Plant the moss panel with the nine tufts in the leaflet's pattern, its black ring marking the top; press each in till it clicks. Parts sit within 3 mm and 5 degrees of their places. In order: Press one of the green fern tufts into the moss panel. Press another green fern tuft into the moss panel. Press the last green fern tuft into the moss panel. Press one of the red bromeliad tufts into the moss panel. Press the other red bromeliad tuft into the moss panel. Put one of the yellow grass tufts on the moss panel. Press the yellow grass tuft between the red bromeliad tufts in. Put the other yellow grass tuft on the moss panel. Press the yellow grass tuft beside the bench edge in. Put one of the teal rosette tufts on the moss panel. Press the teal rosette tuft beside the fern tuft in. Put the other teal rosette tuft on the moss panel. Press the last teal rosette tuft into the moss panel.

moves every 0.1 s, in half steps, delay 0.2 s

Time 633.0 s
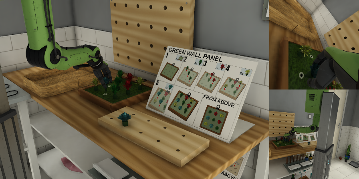C521 R464616569528596508498492600026t515524624i521566625m504563624r487561622e429553475

R493510506
R497508503
R498508500
R500508498
R500514500
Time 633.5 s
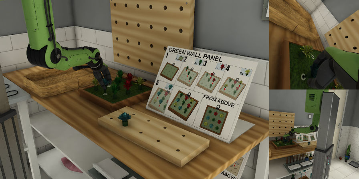C521 R463618571526596508499492600026t515523624i521565625m504563624r487561622e429553477

R500520500
R500522500
R500520500500502500500
R500512500
R500504500
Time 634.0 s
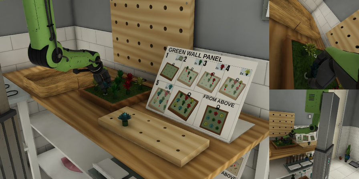C521 R463623570526596508499492600026t515523624i521565625m504563624r487561622e430553478

hold
R500500500500500500500
Rt500507499i500496499m500498500
R500498500t500502500i500499500m500499500r500499500
R500496500t500499500i500501500m500501500r500501500
Rt500498500i500502500m500502500r500502500
R500498500t500497500i500503500m500503500r500504500
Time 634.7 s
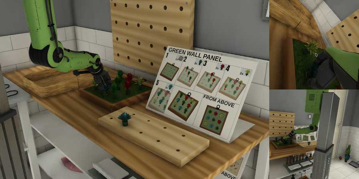C521 R463623570526596508499492600028t515522624i521566625m504563625r487562622e430553478

R500496500t500496500i500504500m500504500r500505500
R500494500t500489500i500513500m500516500r500519500
R498490500t500488500i500514500m500517500
R498486500t500491500r501514499
R498480499t500498500i500505500
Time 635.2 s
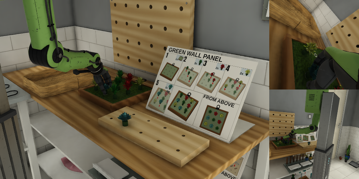C521 R463622570526596508499492600052t515512624i521579625m504578625r487579622e430553478

R498476499500498500500m500502500
R498474499r500501500
R498476499
R498486500
R498494500
